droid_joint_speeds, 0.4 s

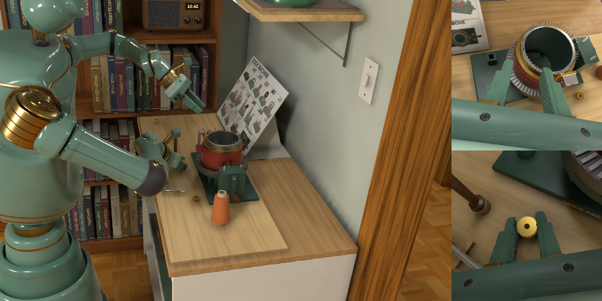R joints 65 2 -98 88 28 -63 -96, 467 167 32, 55 51 -66, 68 -73 0, 23. L joints 85 60 -81 131 62 -72 -102, 530 180 240, 71 -28 -65, -37 -93 0, 35. Torso joints 285. Base. Camera 282 -1269 882, 20 85 -48, 98 -20 6

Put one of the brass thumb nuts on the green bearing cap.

[-0.01, 0.33, 0.13, 0.73, 0.15, -0.62, 0.27, 1.00, 0.00, 0.00, 0.00, 0.00, 0.00, 0.00, 0.00, 0.69, 0.000, 0.000, 0.000, 0.000]
